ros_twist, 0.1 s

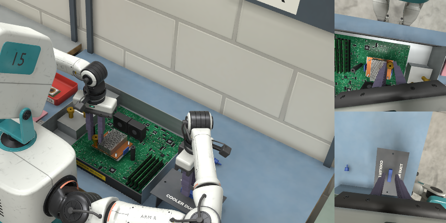R 378 -356 81, 0 0 -100, -100 -3 0, 35. L 385 15 51, 0 0 -100, -32 95 0, 23. Base. Camera -529 -819 1265, 64 40 -66, 58 -81 7

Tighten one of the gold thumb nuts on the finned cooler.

right_twist: {linear: {x: 0.000, y: 0.000, z: 0.000}, angular: {x: 0.00, y: 0.00, z: 0.00}}
right_gripper: {position: 0.034}
left_twist: {linear: {x: 0.000, y: 0.000, z: 0.000}, angular: {x: 0.00, y: 0.00, z: -2.00}}
left_gripper: {position: 0.000}
cmd_vel: {linear: {x: 0.000, y: 0.000}, angular: {z: 0.00}}
